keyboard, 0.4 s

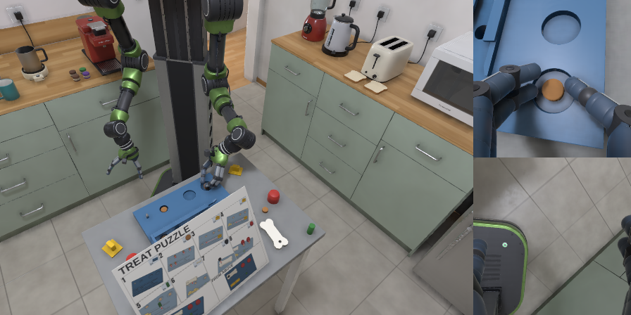R -487 1105 964, -27 92 -28, -95 -29 -6, 126, tips 0 -75 146, 12 74 147, -12 74 147. L -81 927 774, -41 71 -58, -63 23 74, 24, tips 0 21 145, 12 -19 146, -12 -21 147. Base. Camera 1826, 3 71 70, 100 -4 0

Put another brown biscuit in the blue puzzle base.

L> d12 r25 s3 q3 z8 thumb 0 3 0 index 0 -4 0 middle 0 -3 0
